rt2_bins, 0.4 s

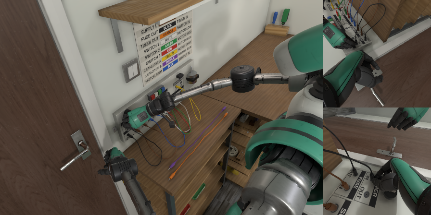R 655 214 183, 84 9 -54, -9 100 3, 0, tips 17 44 123, 16 55 125, 6 44 71, -10 40 63, -21 40 57. L 541 428 185, 73 45 -52, -32 89 32, 8, tips 15 -30 125, 16 -63 126, 6 -43 74, -10 -40 66, -22 -39 60. Base. Camera 26 596 831, 56 -54 -63, -74 -66 -9

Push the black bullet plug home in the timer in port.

0 126 129 138 128 128 128 255 129 132 126 129 124 127 128 128 128 128 129 127 128 128 128 128 128 128 128 128 128 236 128 128 128 128 128 128 128 128 128 128 128 128 128 128 128 128 128 128
